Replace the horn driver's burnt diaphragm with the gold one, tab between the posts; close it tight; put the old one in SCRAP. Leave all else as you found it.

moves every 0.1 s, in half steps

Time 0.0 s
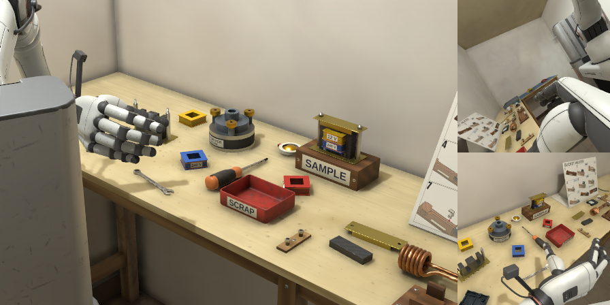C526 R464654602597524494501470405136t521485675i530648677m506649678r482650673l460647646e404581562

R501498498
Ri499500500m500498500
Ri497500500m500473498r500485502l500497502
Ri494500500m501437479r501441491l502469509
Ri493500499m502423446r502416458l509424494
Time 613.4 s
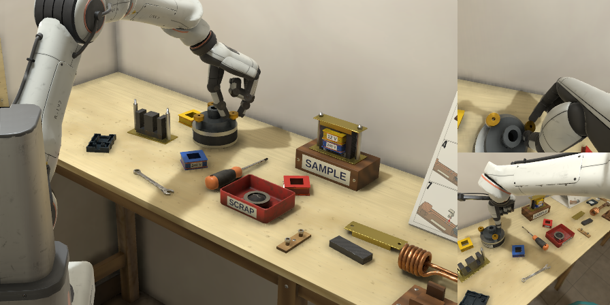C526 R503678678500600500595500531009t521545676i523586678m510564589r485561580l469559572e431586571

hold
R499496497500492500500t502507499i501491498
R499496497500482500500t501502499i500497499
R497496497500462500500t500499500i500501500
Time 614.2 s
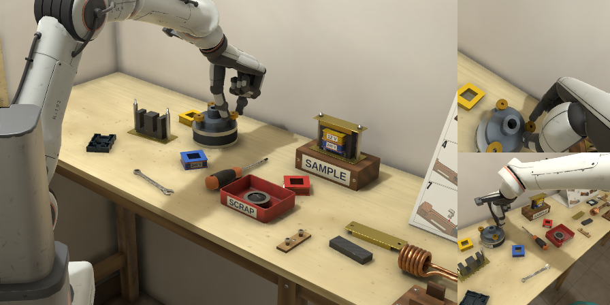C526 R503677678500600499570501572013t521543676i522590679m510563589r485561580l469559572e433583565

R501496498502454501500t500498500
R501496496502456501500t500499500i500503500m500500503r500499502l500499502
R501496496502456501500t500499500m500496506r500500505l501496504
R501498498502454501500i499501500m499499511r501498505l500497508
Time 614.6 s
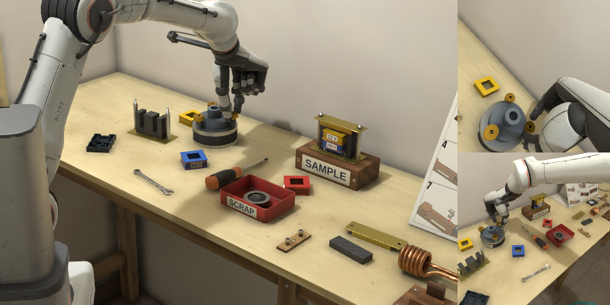C526 R503677678501600499541501591016t521540676i522593678m510562592r486560582l469557574e437584564

R499500497501452503500m499501507r501495506l500499505
R499498497501450503500m500500505r501496506l500500503
R501498498502446501500m500500503r500498505l501500502
R501498498501440503500m500500503l501500502
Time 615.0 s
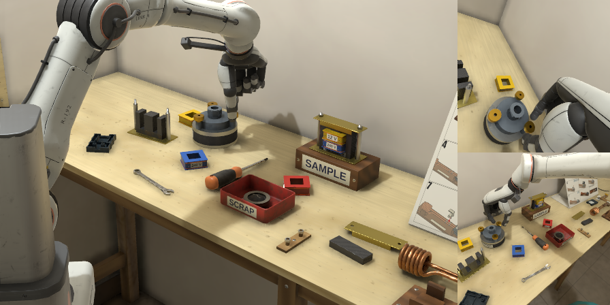C526 R503677678501600500504500600017t521540676i521594678m509561600r487556590l469556580e443588566

R499500497501436503500m500500503r499500503l501500502
R499500497501436503500m500500503l501500503
R499500497499450502500m500500503r500500502
R499502497499464502500r500501502l500500502
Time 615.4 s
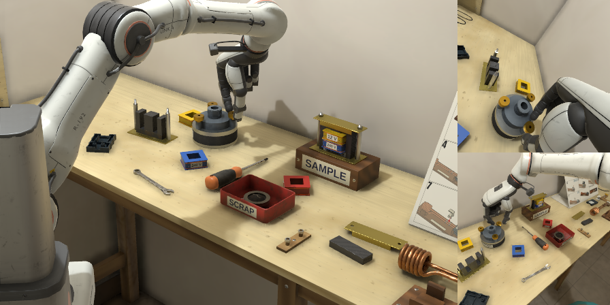C526 R503677678501600501460500592017t521540676i521594678m509561604r486556593l470556583e452597572

R499502497499480502500m499501502
hold
hold
R497498497499500502500
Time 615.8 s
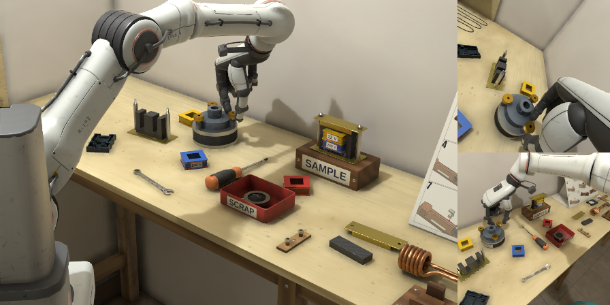C526 R503678678500600500452500588017t521540676i521594678m509562605r486557594l469556584e454600574

hold
R499498497
Ri501499500
Rt501503500i501496500
R499496497
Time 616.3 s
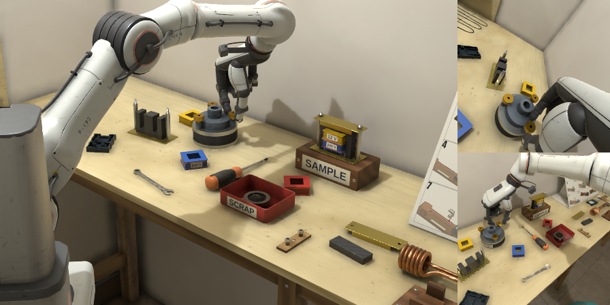C526 R503678678500600500452500588015t521541676i523592678m508562605r486557594l469556584e455601575

R499496497500502500500t500503501i500496500
Rt500503501i500496500m499500500
R499496497500502500500t500503500i500496500
R499498497500504500500t500505500i500495500
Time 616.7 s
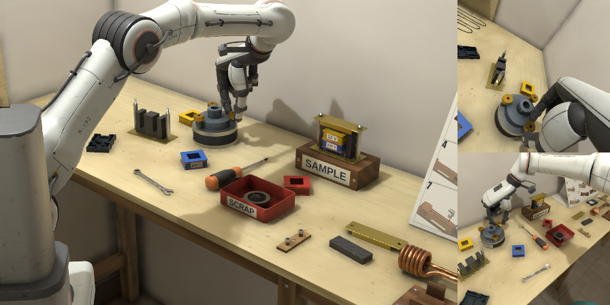C526 R503678678499600500454500589010t521544677i523588678m508562605r486557594l469556584e454601574

R499498497501514498500t500502500i500499500
R499498497501528498500t500506498i500495498m500500499r500500498l501500499
R499496497500548500500t501510497i501490497m501500495r500500496l501501496
R499498497500564500500t502513496i501488496r500500496
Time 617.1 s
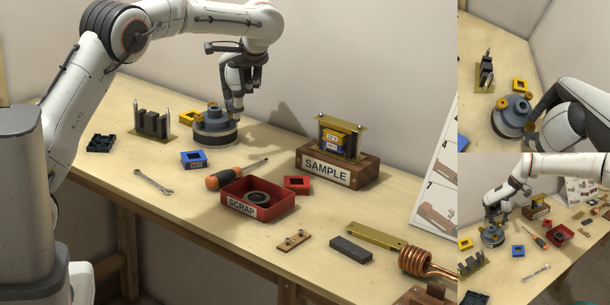C526 R503678678499600499480501598008t521546676i523587678m508562602r486557591l470556582e450595571

R499496497503566499500m501500495r500500496l501501496
R496494499503560499500m500500496r500500496l501501497
R499496497501556498500m500500496r500500496l501501497
R499496497501552498500m500500496r500501496l500501497
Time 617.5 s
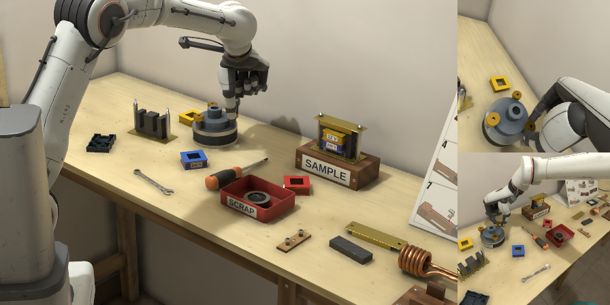C526 R503678678498600500525500597007t521546676i523587678m509562597r486557586l470558578e441586565

R498496499501548498500m500500496r500501496l500500497
R498496499499544497500m500500496r500501496l500501497
R498496499499544497500m500500496r499501496l500501497
R496496499499544497500m500500496l500501497
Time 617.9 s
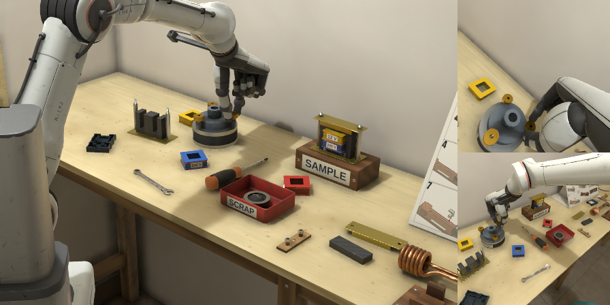C526 R503678678499600500557501582008t521546676i523587678m509562592r486558582l469559574e436584564

R498496499499544497500m500501497r499502498
R498496499499546497500
R498496499499548497500
R498496499498550499500t503512497m500501499r500502499
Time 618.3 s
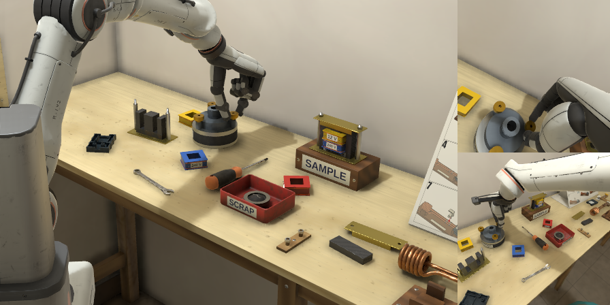C526 R503678678499600500582501558008t520546676i522587678m509563590r486560580l469559572e433584566

R498496499498552499500
R500496500499544497500
R500496500499532497500
R498496499499516497500
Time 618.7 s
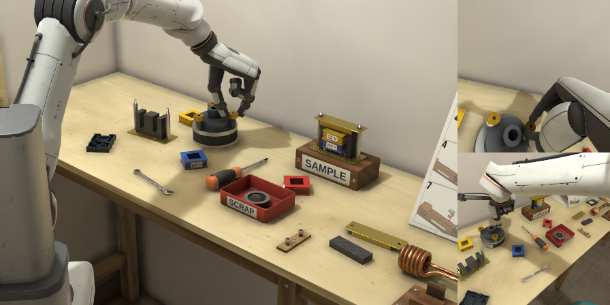C526 R503678678500600501595500532009t520546676i522587678m509564589r486561580l469559572e431586571

hold
hold
R500496500500492500500t502509498i501491498
R499496497500482500500t501503499i500497499
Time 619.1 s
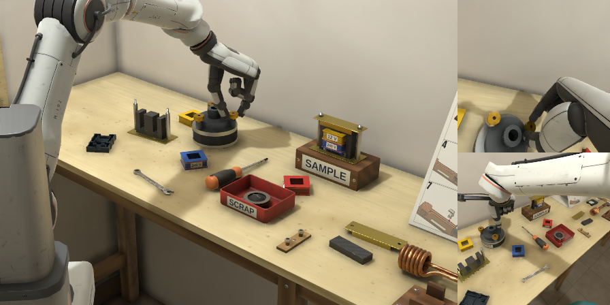C526 R503678678500600500594500535009t520545676i522587678m509564589r486561580l469559572e431586571

R499496497500462500500t500499500i500501500
R499496497500442500500i500501500
R499494497500442500500t499498500i500501500
R501494496502448501500t499498500i500502500
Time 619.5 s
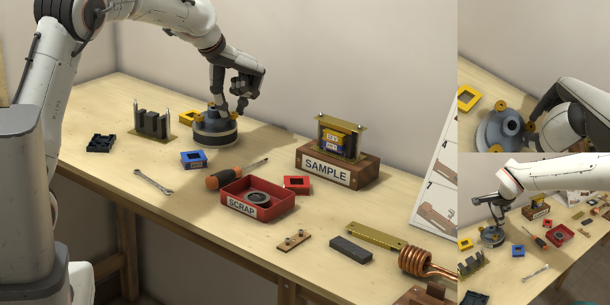C526 R503677678500600499573501568012t520543677i522590678m509564589r486561580l469559572e433584566

R501496496502452501500t500496500i500504500
R501496496502454501500t500496500m500500501r500500501l500500501
R501496498502456501500t501497500m500501505r500500504l500499502
R501498498502456501500m500498509r500498505l501497508
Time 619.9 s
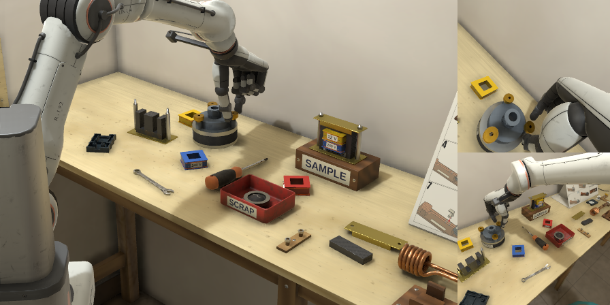C526 R503677678501600499545500589018t521539677i522594678m509564592r486561582l469558574e436584564

R499498497501454503500i499500500m500498511r500497509l501498505
R499498497501452503500r500499506l501497505
R499498497501450503500m499501505r500501505l501498504
R499498497501444503500m500500503r500500503
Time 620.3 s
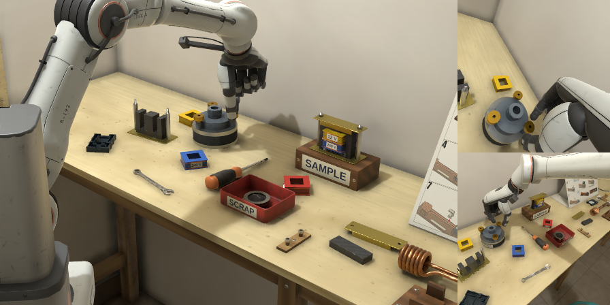C526 R503677678501600499509501600018t521539676i521594678m509562602r486559590l470554581e441586565

R499498497501440503500m500500503r500500503
R499498497501438503500r500499502l500501502
R499500497499438502500m500500502r500499502
R499502497499448502500l500501502
